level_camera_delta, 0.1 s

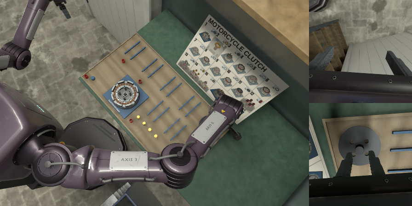R 269 996 164, 0 100 1, -72 0 -69, 34. L -426 929 729, -1 100 0, -39 -1 92, 110. Base. Camera 1056, 1 97 26, 100 -1 0

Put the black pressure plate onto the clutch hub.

R504500499500503499500 L500500500 B500500500
